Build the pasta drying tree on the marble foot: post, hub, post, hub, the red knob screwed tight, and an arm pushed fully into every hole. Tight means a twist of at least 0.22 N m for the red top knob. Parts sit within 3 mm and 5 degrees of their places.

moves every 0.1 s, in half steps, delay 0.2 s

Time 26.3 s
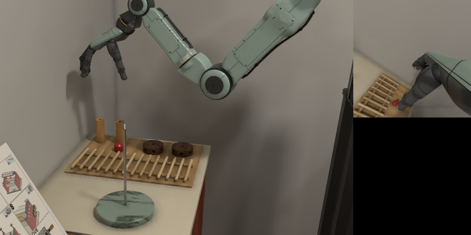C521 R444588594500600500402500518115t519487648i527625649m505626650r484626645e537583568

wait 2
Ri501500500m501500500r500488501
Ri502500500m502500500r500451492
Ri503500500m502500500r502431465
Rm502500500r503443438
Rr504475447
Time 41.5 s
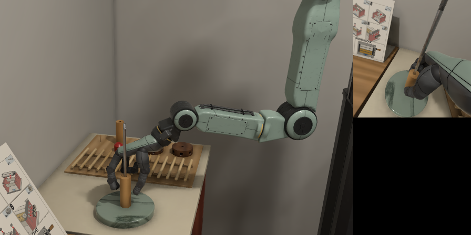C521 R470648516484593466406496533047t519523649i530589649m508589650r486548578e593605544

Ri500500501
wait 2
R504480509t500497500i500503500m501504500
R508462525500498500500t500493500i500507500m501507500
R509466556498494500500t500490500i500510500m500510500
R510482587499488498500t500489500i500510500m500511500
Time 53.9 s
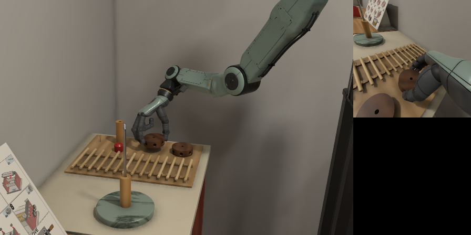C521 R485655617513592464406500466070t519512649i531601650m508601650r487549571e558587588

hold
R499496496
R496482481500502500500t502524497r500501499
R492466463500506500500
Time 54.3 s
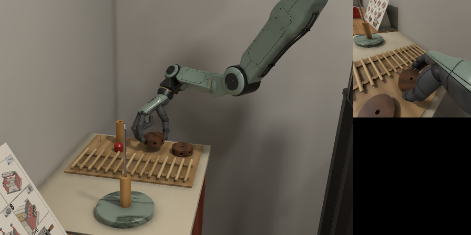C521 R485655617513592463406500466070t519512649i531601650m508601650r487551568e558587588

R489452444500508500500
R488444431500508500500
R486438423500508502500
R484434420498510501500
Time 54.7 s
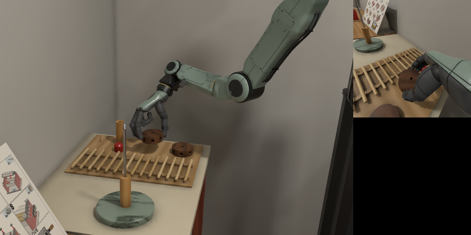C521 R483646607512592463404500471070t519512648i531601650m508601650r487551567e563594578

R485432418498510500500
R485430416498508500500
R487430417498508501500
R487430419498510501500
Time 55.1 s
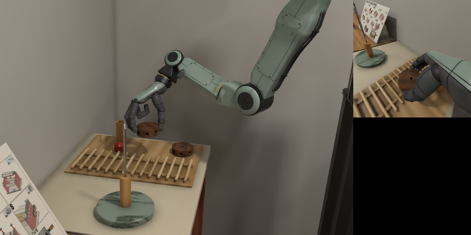C521 R480631590508593463403500478070t519512648i531601650m508601650r487551567e567598567

R487432419498510500500
R487432417498508501500
R488434415498508501500
R488434415498508501500
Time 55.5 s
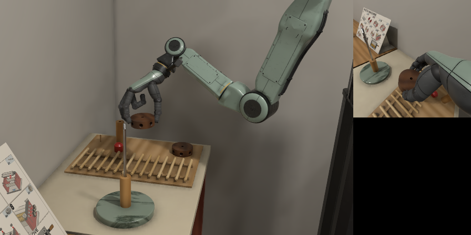C521 R476616572505593462401499485070t519512648i531601650m508601650r487551567e569600560

R488436413498508501500
R489440411498508501500
R489446407499508504500
R488450405499508504500
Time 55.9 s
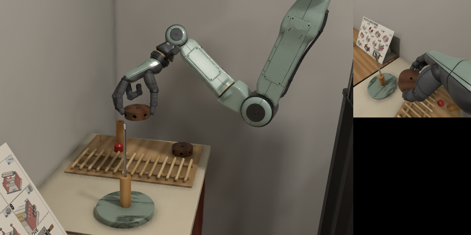C521 R474602552501592462400498492070t519512648i531601650m508601650r487551567e568600554

R489456401498508501500
R489462401498508501500
R489478407500508502500
R491492420500508502500
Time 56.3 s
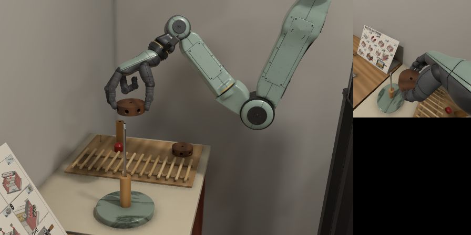C521 R471591531497592461400496498070t519512648i531601650m508601650r487551567e564600548

R494510449
R498526481
R500524498
hold
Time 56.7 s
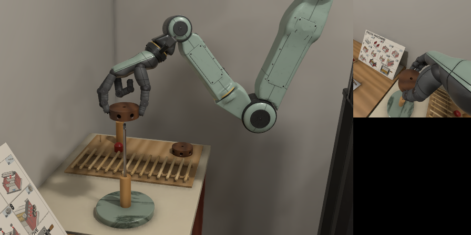C521 R469590517494592462400495503070t519512648i531601650m508601650r487551567e565600544

hold
hold
R500504500499500504500
R502508500
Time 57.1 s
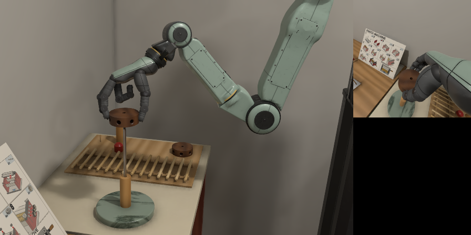C521 R469593516494592461400495503070t519512648i531601650m508601650r487551567e567601544

R504510501
R502510500
R500512500
R500512500
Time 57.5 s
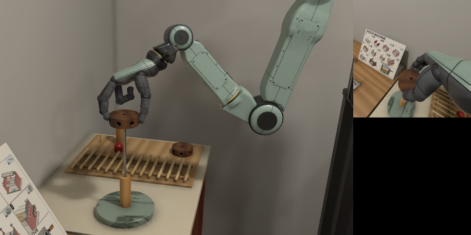C521 R470595516493592461400493503070t519512648i531601650m508601650r487551567e570601544

hold
hold
hold
R500522500
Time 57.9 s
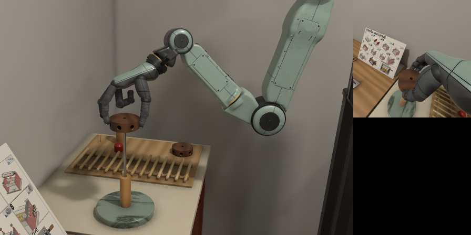C521 R470597516493592461400493503070t519512648i531601650m508601650r487551567e571602544

R498544500
R500558500
R502564500
R502568500
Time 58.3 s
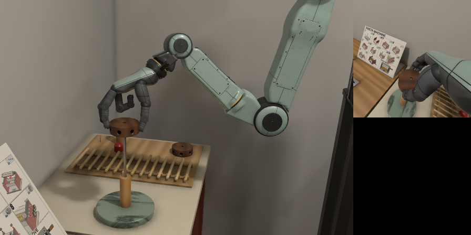C521 R469603516493592461400493502070t519512648i531601650m508601650r487551567e576603544

R500568500
R500568500
R500566500501502502500
R502564500
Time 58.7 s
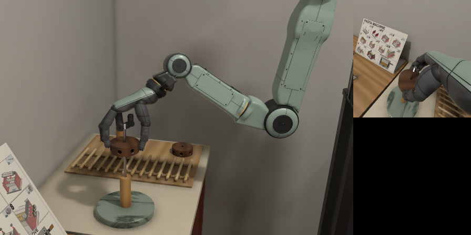C521 R469617516493592461400494502070t519512648i531601650m508601650r487551567e581604544

R500558500
R500542500
R500524500
R500516500
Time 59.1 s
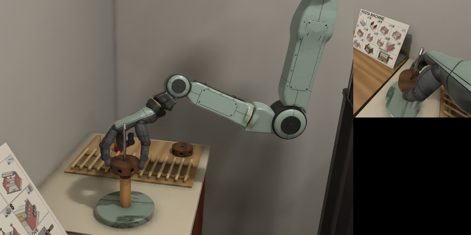C521 R469631516492592462400493503070t519512648i531601650m508601650r487551567e587604544

R500514500
hold
R500502500
hold
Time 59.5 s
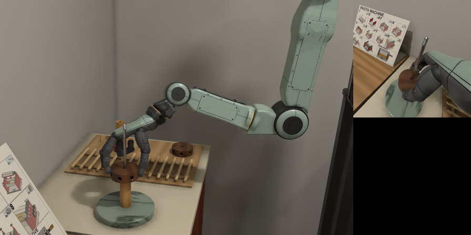C521 R469635516492592462400492503070t520512648i531601650m508601650r487551567e588604544

hold
Rt500512499i500494500m499494499
Rt500499500i500499500m500499500
Ri500501500m500501500
hold
Rt500501500i500501500m500501500
Rt500499500i500501500m500501500
Rt500495500i500505500m500505500r500500501
Rt500491500i500508500m500509500r500498506
R500500500t500490500i500509500m500510500r500497508
Rt500494500i500505500m500505500r500498508
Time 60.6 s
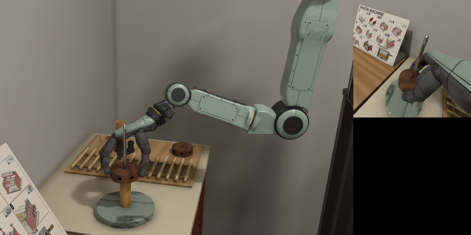C521 R469636516492592462400493503078t520508648i531605650m508604650r487551567e588604544

Rr500499506
Rr500500504
hold
Rr500500501
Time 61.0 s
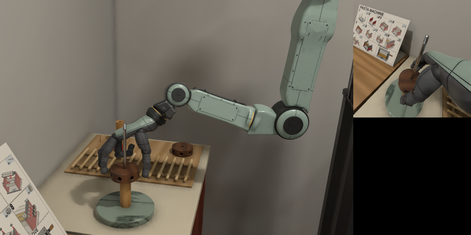C521 R469636516492592462400493503096t520499648i531613650m508613650r487548577e588604544

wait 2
R501486506
R503472513
R503468513
R502472511
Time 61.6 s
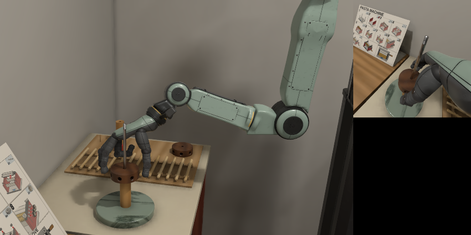C521 R469634517492592462400492503096t520498648i531613650m508613650r487548579e588604544

R501482506
hold
R500500500
hold
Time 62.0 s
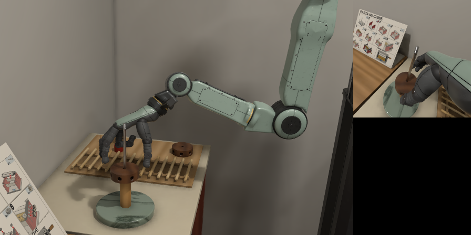C521 R470629519492592462400492503096t520498648i531613650m508613650r487548579e587604544

hold
R500490500e498490500
R500476500e498476500
R500460500e498464500
R500450500e496460501
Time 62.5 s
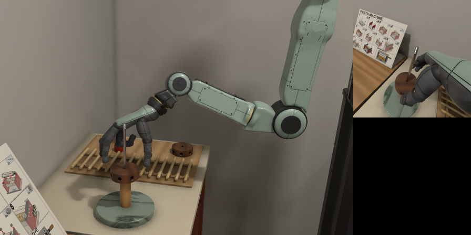C521 R470627519492592462400493503096t520499648i531613650m508613650r487548579e587602544

R500452500e496460501
R500460500e498460500
R500462500e500460500
R500460500e500460500
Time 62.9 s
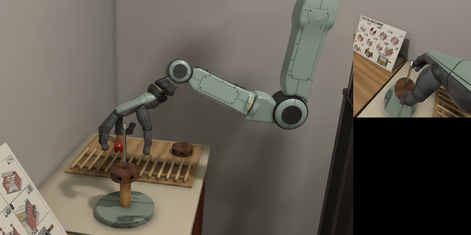C521 R470618519492592462400492503096t520498648i531613650m508613650r487548579e586595544

R500462500e500460500
R500466500e502460500
R500478500e504466501
hold
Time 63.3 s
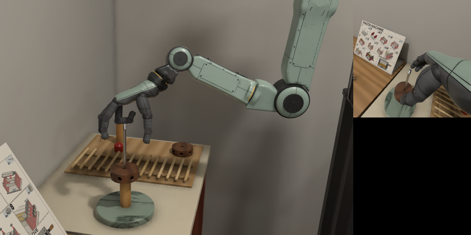C521 R470608519492592462400492503096t520498648i531613650m508613650r487548579e587584544

hold
R500500500
hold
hold
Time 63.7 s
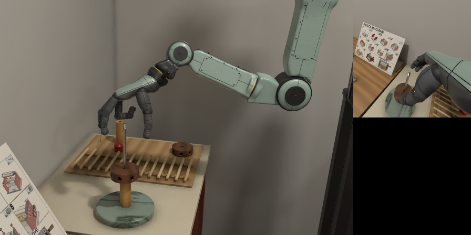C521 R470607519492592462400493503096t520498648i531613650m508613650r487548579e587582544

R496504524498504500500t500505500i500496500m500497500
R494512552498508500500t500508500i500493500m500493500
R488518577499510498500t500511500i500490500m500491500
R486520593500512498500t499511500i500490500m500490500
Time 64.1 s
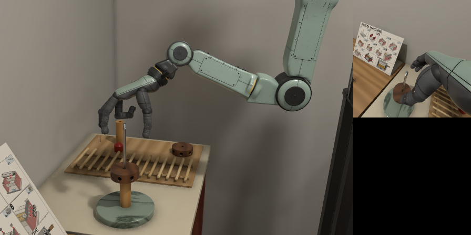C521 R469608525491592461400493506088t520503648i531609650m508610650r487548579e587582545

R484520601500514500500t499511500i500490500m500490500
R484522601500514500500t500511500i500490500m500489500
R484522601500514498500t500504500i500495500m500495500
R482522601500516498500t500502500i500495500m500495500
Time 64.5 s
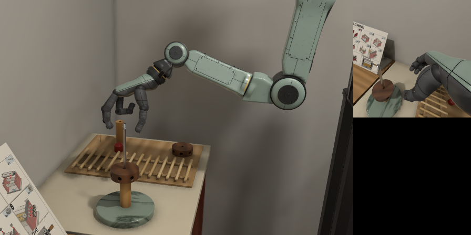C521 R466612543488591461401494514064t519515648i531597650m508598650r487548579e585582546

R482522601500516498500t500502500
R482522603500514498500t500501500i500499500m500499500
R484522601500514498500t501508499i499496499m500496499r500500498
R484524601500514498500t500502500i500499500m500499500r500500501
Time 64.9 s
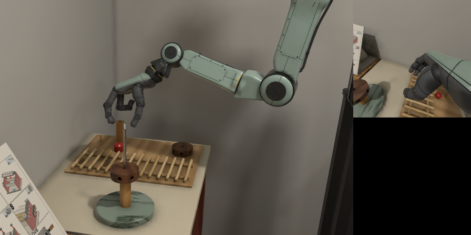C521 R462618568486591461404496526053t519520648i531591650m508592650r487548579e577581552

R484526601500514498500t500504500i500497500m500497500r500501500
R484526601502516499500t499498501i500501501m500501501r500500501
R484526599502516499500i500501500m500501500
R484528599500514498500t500498500
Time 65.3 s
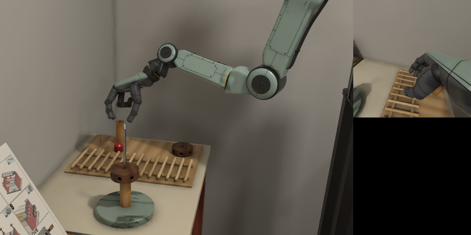C521 R458623591483591462407497536047t520524648i531589650m508589650r487549579e570578560

R484530599500514498500
R487534598500514498500
R487538596500514498500
R489540590500514498500
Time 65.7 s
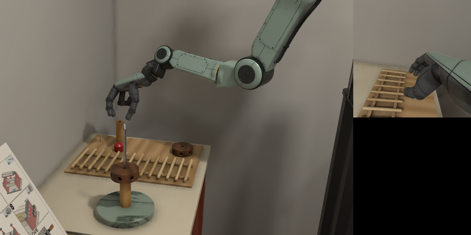C521 R455629610481591463410499544050t519522649i531590650m508591650r487548580e564575568

R490536566502512499500
R494532542502510499500
R498520518
hold
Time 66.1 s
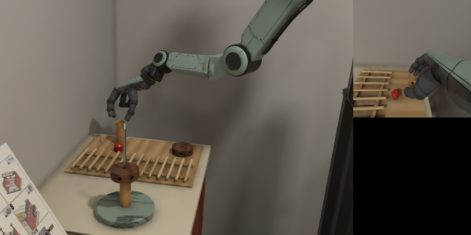C521 R452638627479591464415501552050t519522649i531590650m508591650r487548580e556568579

hold
hold
R500518500502500500500
R502534500502502500500
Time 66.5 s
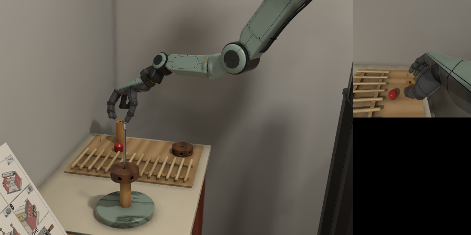C521 R452639629478591465416501554050t519522649i531590650m508591650r487548580e554567581

R502540500502502500500
R500538500
R500534500
R500528500
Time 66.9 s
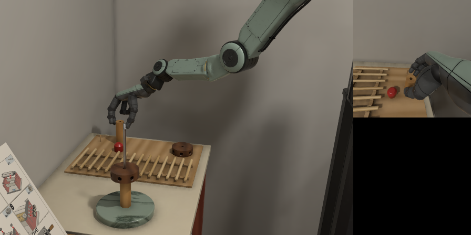C521 R453647629478591466416500554050t519522649i531590650m508591650r487548580e552565582

R500518500
hold
hold
hold
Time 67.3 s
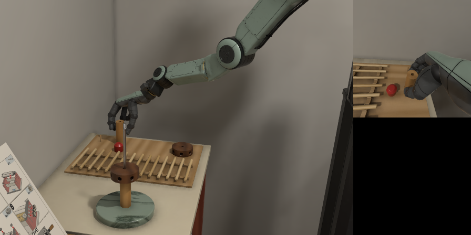C521 R452651629478592466416500554050t519522649i531590650m508591650r487548580e551564584

Rt500502500i500499500m500498500
Rt500505500i500496500m500495500
Rt500505500
Rt500504500i500496500m500495500
Rt500504500i500496500m500495500
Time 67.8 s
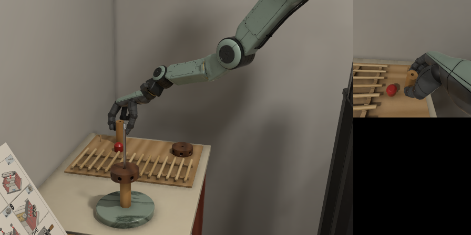C521 R453651629478592466416500554044t520525649i531588650m508587650r487548580e551564584

Ri500496500m500495500
Rt500504500i500496500m500495500
Rt500504500i500496500m500495500
Rt500504500i500496500m500495500
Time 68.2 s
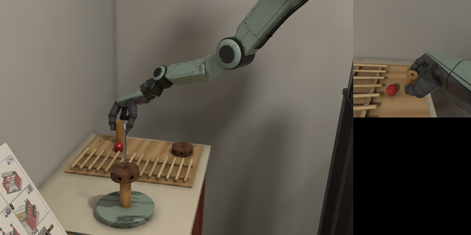C521 R453651629478592466416500554033t520530649i531582650m508580650r487548580e551564584

Rt500504500i500496500m500495500
Rt500499500i500496500m500501500
Ri500496500m500501500
R500498500t500502499i500501500m500498499
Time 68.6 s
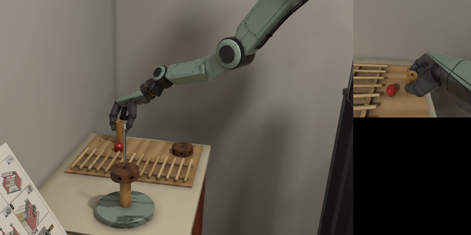C521 R453651629478592466416500554027t520532649i531577650m508577650r487548580e551564584

R500486500t501512498i499498499m500494498r500500498
R500472500t501516496i499495498m500491497r500500496
R500464500
R502462499t500515496i499493498m499490496r500500496
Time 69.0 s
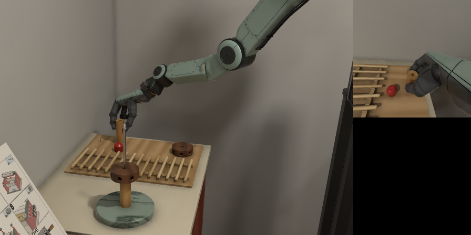C521 R452648629478592466416500554023t520534648i530576649m508577650r487548577e552565582

R500464500t500516496m499489496r500500497
R500472500r500500497
R500484500r500501497
R500494500r500501497
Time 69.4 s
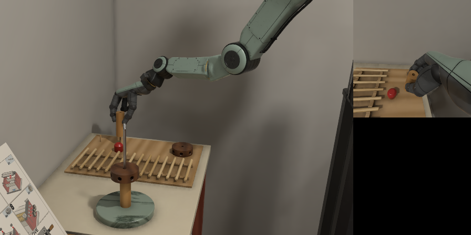C521 R453641629478592467416499554022t520535648i530575649m508577650r487548573e555567580

Rr500501497
Rr500501497
R499496498
R500482482
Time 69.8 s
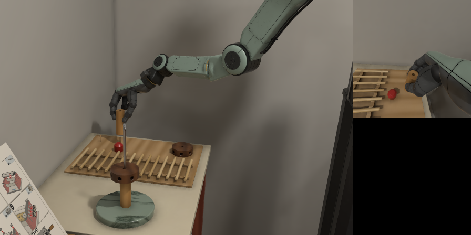C521 R453640629478592466416500554022t520535648i530575649m508577650r487550570e555568580

R503466464r500502499
R505454444t500517495
R507448430t500521494i499492498m500488495
R509446422500500498500t500523492i499490497m500486494
